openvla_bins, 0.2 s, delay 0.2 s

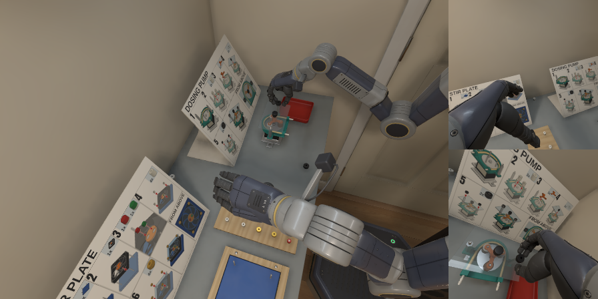R 203 -176 973, 10 59 80, -84 -39 39, 21, tips 15 29 124, 24 65 125, 6 65 125, -10 40 63, -22 40 56. L 50 80 591, -2 5 100, 94 33 1, 96, tips 15 12 123, 21 -106 124, 4 -106 125, -13 -107 122, -28 -104 102. Base. Camera 1635, -9 -59 -81

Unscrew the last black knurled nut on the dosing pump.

128 128 128 137 178 196 56 128 128 128 128 128 128 128 128 128 128 128 129 129 128 129 128 128 128 128 128 128 255 128 128 128 128 128 128 128 128 128 128 128 128 128 128 128 128 128 128
